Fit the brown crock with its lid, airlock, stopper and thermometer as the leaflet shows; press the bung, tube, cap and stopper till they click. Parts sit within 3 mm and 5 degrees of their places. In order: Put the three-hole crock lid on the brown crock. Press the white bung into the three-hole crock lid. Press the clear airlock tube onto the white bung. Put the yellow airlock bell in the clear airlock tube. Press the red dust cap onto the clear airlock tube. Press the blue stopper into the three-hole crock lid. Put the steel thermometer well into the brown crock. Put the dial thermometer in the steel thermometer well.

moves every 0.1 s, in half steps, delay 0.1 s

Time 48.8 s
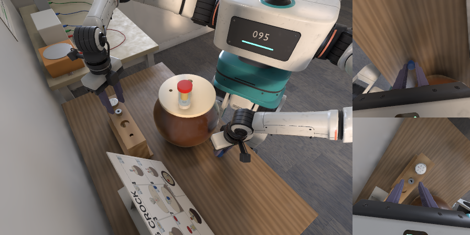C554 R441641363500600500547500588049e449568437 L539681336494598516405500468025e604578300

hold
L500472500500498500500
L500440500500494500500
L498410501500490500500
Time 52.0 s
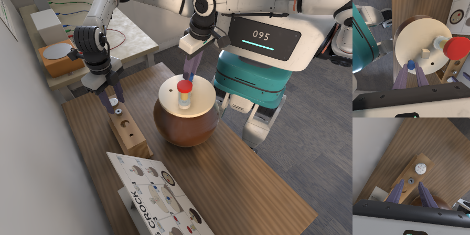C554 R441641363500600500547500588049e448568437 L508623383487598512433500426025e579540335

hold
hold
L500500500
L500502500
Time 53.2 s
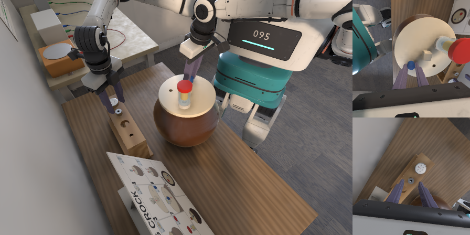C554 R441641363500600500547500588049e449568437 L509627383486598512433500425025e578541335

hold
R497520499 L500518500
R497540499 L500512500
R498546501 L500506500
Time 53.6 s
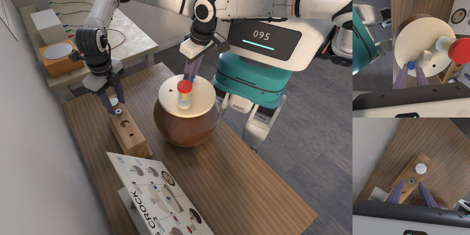C554 R441644363500600500547500588049e448568437 L509627383486598512433500425025e578541335

R500540500 L500502500
R500524500 L500500500
hold
hold
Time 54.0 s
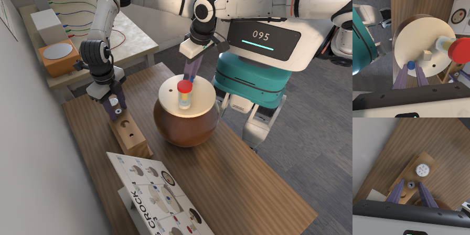C554 R441651363500600500547500588049e448571436 L509627383486598512433500426025e578541335

R500500500500500500460 L500500500499500498516
R500500500500500500460
R500500500500500500460
L500500500502500499500
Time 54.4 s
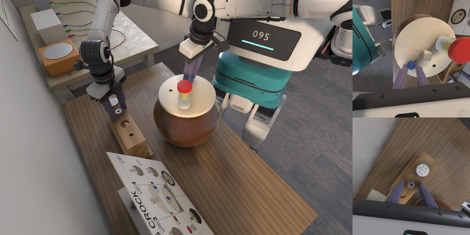C554 R441650363500600500547500588043e448571436 L509627383487598511433499426037e578541335

R500500500500500500467
hold
hold
hold
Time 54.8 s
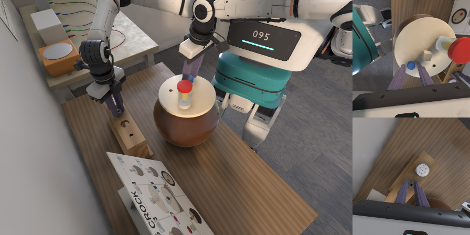C554 R441650363500600500547500588022e448571437 L509627383487598512433500426041e578541335

R500476500 L501476497
R500448500 L506452494
R502430499 L526446475
R502426499 L549458451e561478468
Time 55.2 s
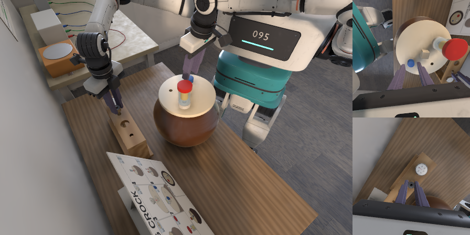C554 R441643363500600500547500588022e448570437 L510620382487598512433500425041e580539335

R499426498e508474499 L570474429
R499426498e510470499 L579488420
R500426500e510470497 L584498414
R504428501 L586504414
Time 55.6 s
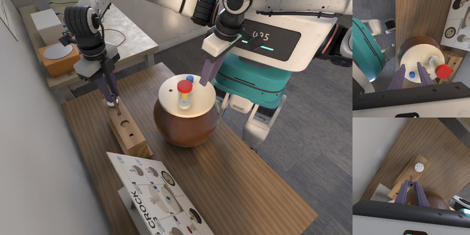C554 R441627363500600500547500588022e450564437 L525615366486598512433500426041e597536324

R520428502500492500500 L586510416
R542430505500482500500 L584514414
R570432509500474500500 L584514414
R593436514500470500500 L584516414e602532478
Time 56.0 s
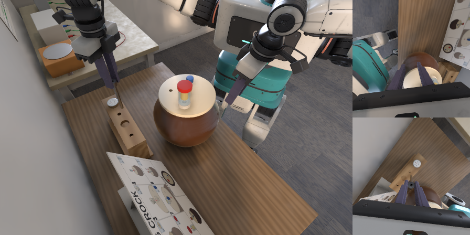C554 R447611364500600500539500592022e452559437 L543617348486598512433500426041e619541313

R604440517500470500500 L584518416
R607444518501470497500e519464500 L578516422
R608448516501468497500 L562514438
R608454516501468497500 L545510456
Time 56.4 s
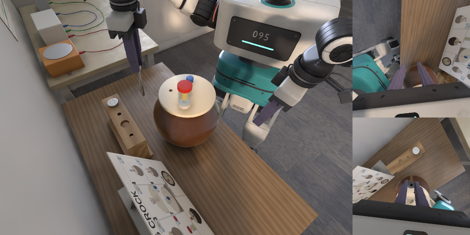C554 R470598367499600500516500599022e455552438 L560620331486598513433500425041e642550308

R600466516501472497500 L522506478
R585480515501478497500 L506502492
R556504509499484498500
R527522504499492498500 L499500498497500499500
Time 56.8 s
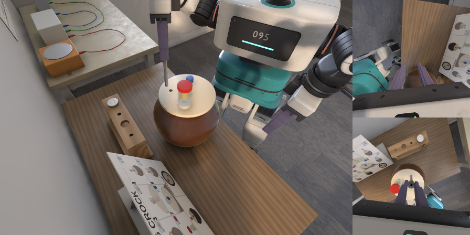C554 R490592370499600500496500600022e459546436 L565621326487598512433500426041e648553308

R508518499
hold
hold
R497506499
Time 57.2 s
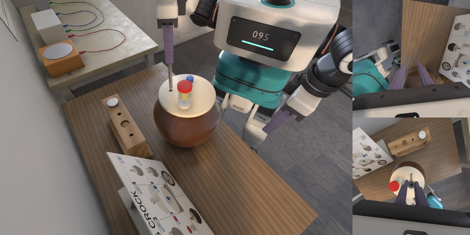C554 R492595371500600500495500600022e459546436 L565621326487599511433500426041e648553308

R497512499
R497512499
R500512500
R500512500
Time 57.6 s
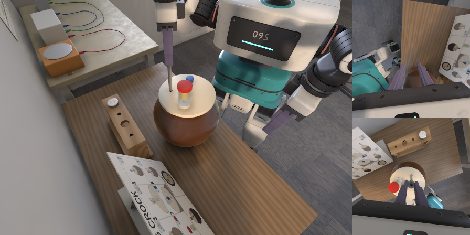C554 R491597370500600500495500600022e458547436 L565621326487599511433500426041e648553308

R500510500
hold
hold
hold
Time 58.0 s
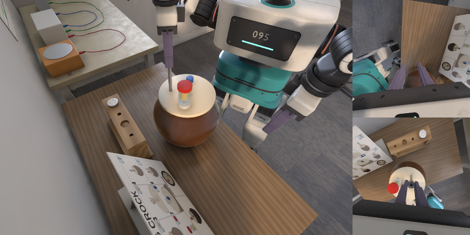C554 R491599370500600500495500600022e458548436 L565621326487599511433500426041e648553308

R500514500
R500528500
R500540500
R500546500e492512502
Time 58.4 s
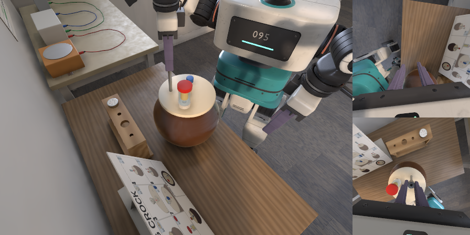C554 R491603371500600500494500600022e457549436 L565621326487599511433500426041e648553308

R499550498e494512500
R499550498e493514498
R500550500
R500550500
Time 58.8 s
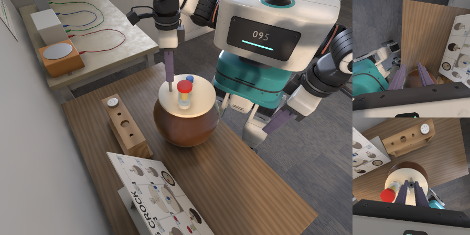C554 R491614370500600500495500600022e455552436 L565621326487599511433500426041e648553308

R500548500
R500546500
R500538500
R500526500500498500516
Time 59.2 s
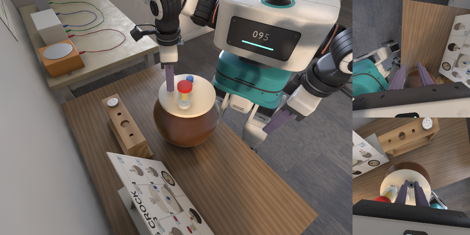C554 R491625370500600500495500600022e453556435 L565621326487599511433500426041e648553308

R500514500
hold
hold
hold
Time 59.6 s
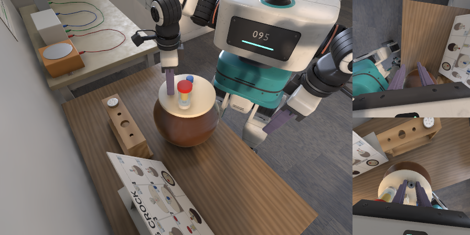C554 R492627370500600500494500600037e452557435 L565621326487599511433500426041e648553308

hold
hold
hold
R500478500502500499532
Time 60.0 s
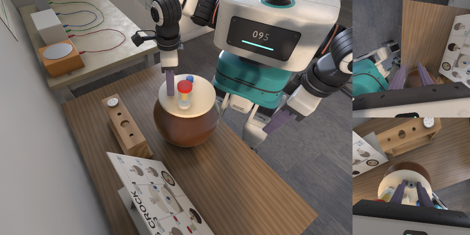C554 R492628370500600500494500600038e452557435 L565621326487599511433500426041e648553308

R492458501
R465462503500502500500
R432482505e495512535
R404504508
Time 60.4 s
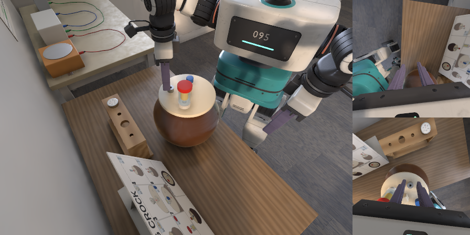C554 R486621371500600500495500600048e453557437 L565621326487599511433500426041e648553308

R387518509
R381528509501502502500
R381532509
R381536509501502502500
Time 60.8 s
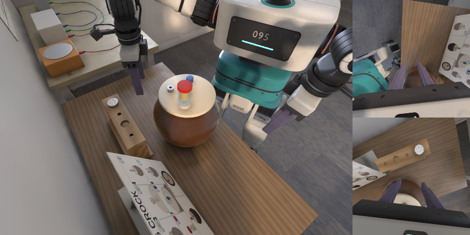C554 R462625373501600500496500600070e450564446 L565621326487599511433500426041e648553308

R384540510e496522514
R394546509e496518508
R409548506499502503500e496516499 L500500500
R442550504
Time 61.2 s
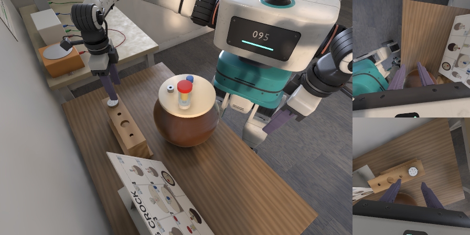C554 R438634375501600501496499600070e449570449 L565621326487599511433500426041e648553308

R477544499
R494526500
R500508500
hold
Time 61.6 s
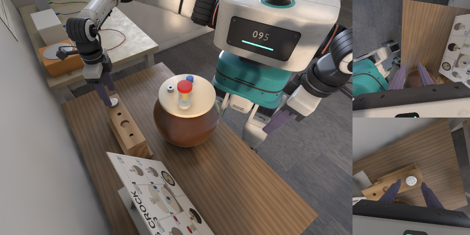C554 R433641375501600500497500600070e448573448 L565621326487599511433500426041e648553308

hold
R499520498
R499540498
R500544500
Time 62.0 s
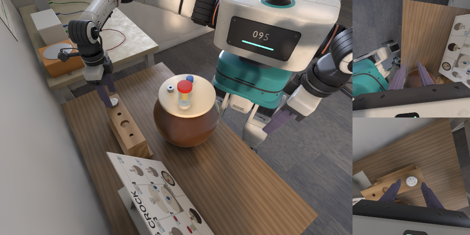C554 R433644375500600500497500600070e448573448 L565621326487599511433500426041e648553308

R500538500
R500522500
hold
hold
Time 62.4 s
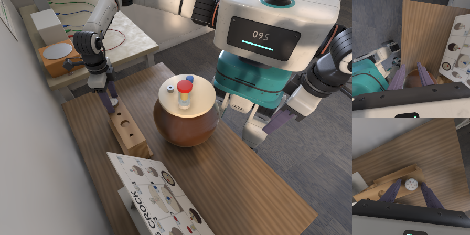C554 R433651375500600501497500600070e448576448 L565621326487599511433500426041e648553308

R500500500500500500460
R500500500500500500460
R500500500500500500460
hold
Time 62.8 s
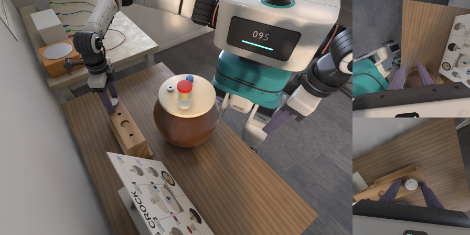C554 R433651375500600500497500600070e448576448 L565621326487599511433500426041e648553308

hold
hold
hold
R500500500500500500460
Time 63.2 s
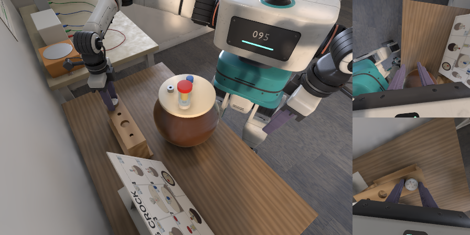C554 R433651375500600500497500600043e448576448 L565621326487599511433500426041e648553308

R500500500500500500490
R500500500500500500490
R500500500500500500490
hold
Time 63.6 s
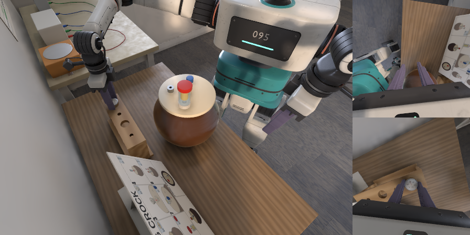C554 R433651375500600500497500600042e448576448 L565621326487599511433500426041e648553308

hold
hold
hold
hold
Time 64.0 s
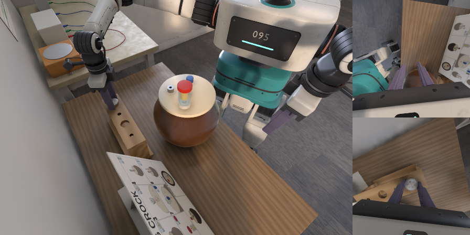C554 R433651375500600500497500600042e448576448 L565621326487599511433500426041e648553308

R500474500
R499448498498500501500
R500434500
R500432500
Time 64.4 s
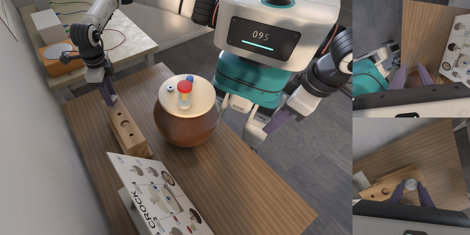C554 R433644375500600500497500600042e448574449 L565621326487599511433500426041e648553308

R500430500e505474496
R499428498
R500428500
R502430499
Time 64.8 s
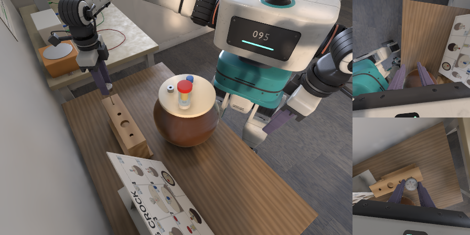C554 R433628375500600500497500600042e449570448 L565621326487599511433500426041e648553308

R514434498
R530436497
R560434496
R584434494502498499500e512464492
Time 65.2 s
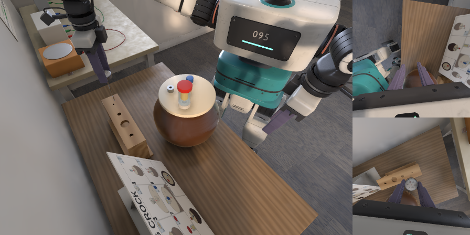C554 R438613375500600499497501600042e450565447 L565621326487599511433500426041e648553308

R598440492e513462489
R603444492e515462487
R605448494499498498500e517460480
R607448493e519458479
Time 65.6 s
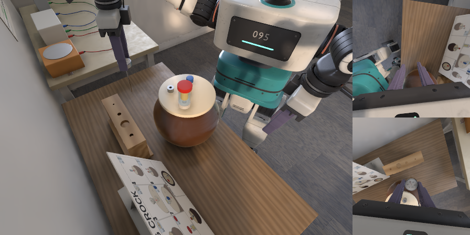C554 R459600373499600500496500600042e453557445 L565621326487599511433500426041e648553308

R608452490e523454474
R606456491501498497500
R598468492
R582482495
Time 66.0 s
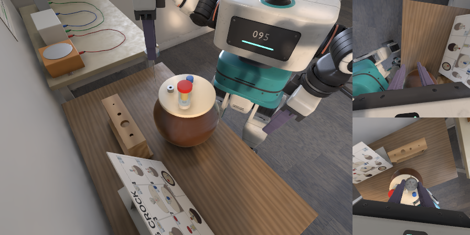C554 R482590371499600500494500600042e458547439 L565621326487599511433500426041e648553308

R551504496
R524520496
R508518498
hold
